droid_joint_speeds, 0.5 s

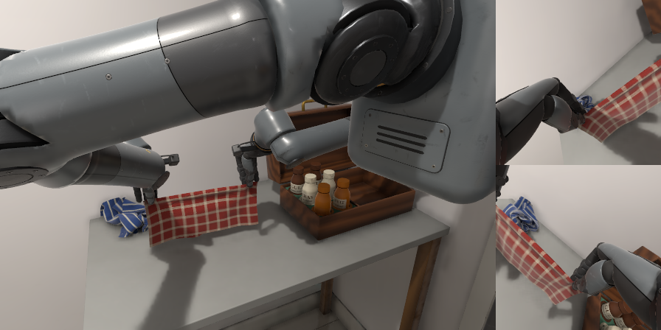R joints 45 23 -78 104 5 -94 95, 498 54 165, 9 -4 -99, 99 -14 10, 0, tips 13 39 124, 24 49 124, 6 52 126, -13 48 121. L joints 29 80 -62 110 32 -22 51, 574 290 163, 13 -6 -99, -93 33 -14, 0, tips 15 -39 123, 24 -51 125, 6 -51 124, -13 -47 121. Torso joints 785. Camera -134 461 537, 77 -50 -40, -56 -83 -3

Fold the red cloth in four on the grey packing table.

[-0.12, 0.33, 0.09, 0.16, -0.04, 0.07, 0.02, 1.00, 0.000, 0.000, 0.000, 0.000, 0.000, 0.000, 0.000, 0.000, 0.000, 0.000, 0.000, 0.000, 0.28, -0.43, -0.09, -0.18, 0.04, -0.17, -0.16, 1.00, 0.000, 0.000, 0.000, 0.000, 0.000, 0.000, 0.000, 0.000, 0.000, 0.000, 0.000, 0.000, 0.000]
